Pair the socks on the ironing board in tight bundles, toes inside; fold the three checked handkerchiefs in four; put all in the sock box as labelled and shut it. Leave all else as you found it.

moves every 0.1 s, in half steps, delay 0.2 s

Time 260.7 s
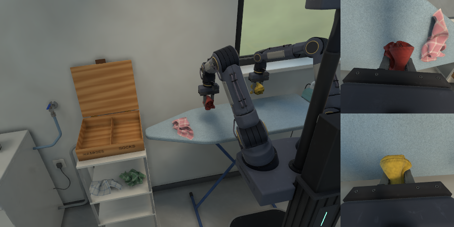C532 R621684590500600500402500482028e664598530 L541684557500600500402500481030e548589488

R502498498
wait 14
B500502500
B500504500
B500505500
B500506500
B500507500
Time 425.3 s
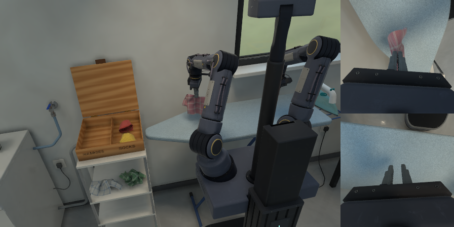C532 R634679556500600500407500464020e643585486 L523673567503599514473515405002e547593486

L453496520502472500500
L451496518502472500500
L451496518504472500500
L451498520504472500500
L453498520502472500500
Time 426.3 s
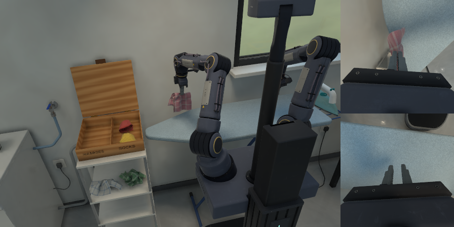C532 R634679555500600500407500464020e644585486 L503672576497598517516518403002e542599498

hold
hold
hold
hold
B500501500
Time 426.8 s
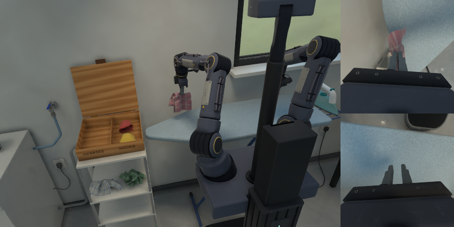C532 R634679556500600500407500464020e643585486 L503672576497598517516518403002e542599498

B500506500
B500513500
B500522500
B500530500
B500537500
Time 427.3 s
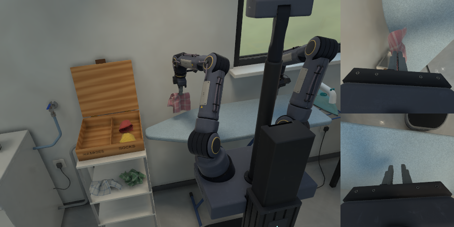C532 R630679555500600500407500464020e638585485 L499672575496598517515518403002e537599497

B499543500
B499550500
B500555500
B500560500
B499564500
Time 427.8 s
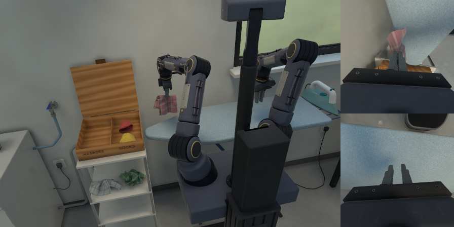C532 R609679550500600500407500464020e621585481 L478672570497598517516518403002e519599493

B499568500
B499570500
B499573500
B500572500
B500573500
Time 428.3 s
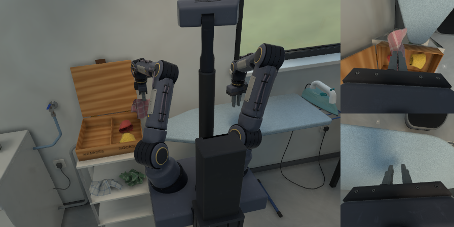C532 R570679542500600500407500463020e579585473 L439672562497598517516518403002e478599484

B499571500
B499569500
B500567500
B500561501
B499557500
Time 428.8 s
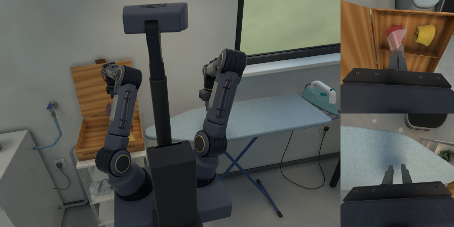C532 R533679535500600500407500464020e542585465 L402672555497598518516518403002e441599477

B499552500
B500546500
B500538500
B500532500
B500525500
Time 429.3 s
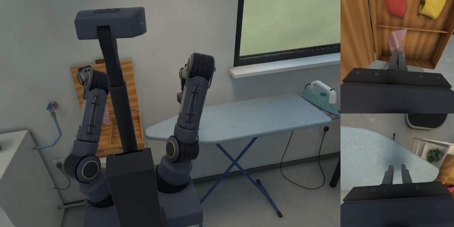C532 R507679529500600500407500463020e516585460 L376672549497598518516518403002e415599471

B500517500
B499508500
hold
hold
hold
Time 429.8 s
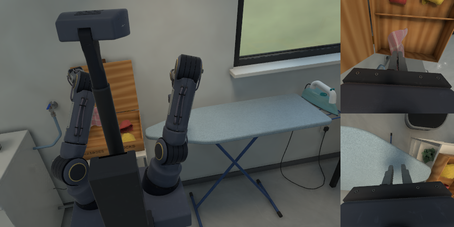C532 R499679528500600500407500463020e509585458 L368672548497598517516518403002e407599470

hold
hold
hold
hold
hold
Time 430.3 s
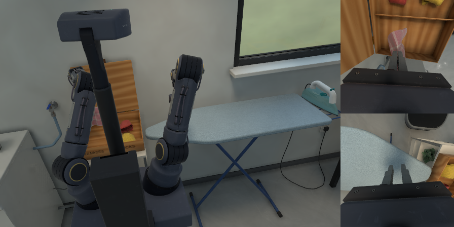C532 R500679528500600500407500464020e509585458 L369672548497598517516518403002e407599470

hold
hold
hold
hold
hold
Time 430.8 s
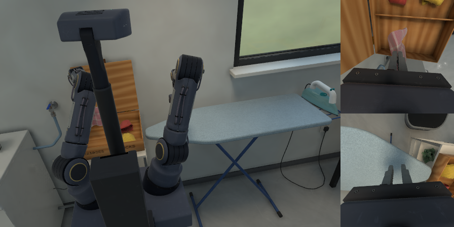C532 R500679528500600500407500464020e509585458 L369672548497598517516518403002e407599470

hold
L494512523504500500500
L490526549508498501500
L487534559508498501500
L488532555510498501500
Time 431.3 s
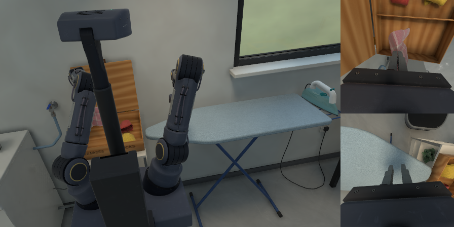C532 R500679528500600500407500464020e509585458 L368674553496598520516520403002e406602473

L490530549510500501500
L493528543510500501500
L493528535510498501500
L492528529510498501500
L495526518510500501500
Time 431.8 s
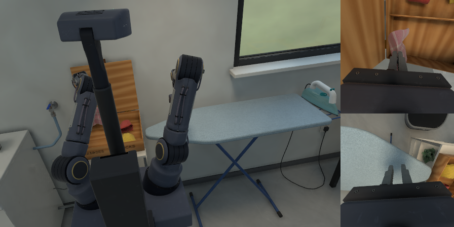C532 R500679528500600500407500464020e509585458 L365682565495596527516527405002e404608481

L497526510510500503500
L498524504508498501500
L500522500506500502500
L498522498504500502500
L500520498504500500500
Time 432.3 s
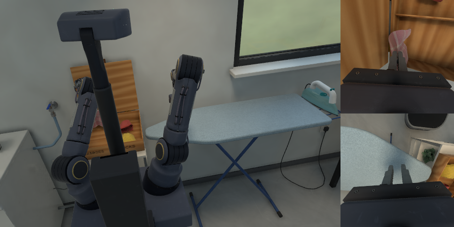C532 R500679528500600500407500464020e509585458 L365690569493594534517535408002e404611483

L500520498504500500500e506508506
L500518496
L501516490504500502500
L501514484506500502500
L504514474506500502500
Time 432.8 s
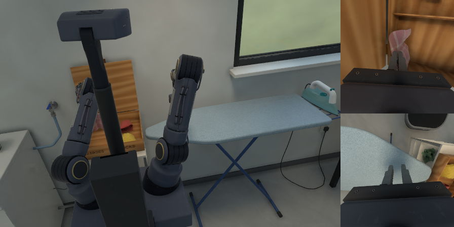C532 R500679528500600500407500464020e509585458 L365696569493593537517538409002e405612484

L505514467506500502500
L507514463506500502500
L507514463506500502500
L507516463506500500500
L505520465504500500500
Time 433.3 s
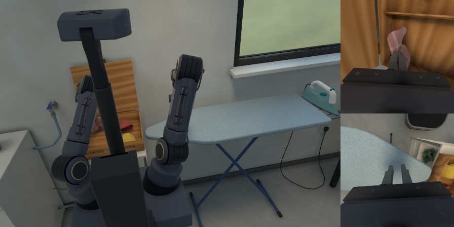C532 R500679528500600500407500464020e509585458 L366700561491590542516543411002e406606478

L503522468
L505524467502500500500
L506524469504500502500
L504526472
L504526476
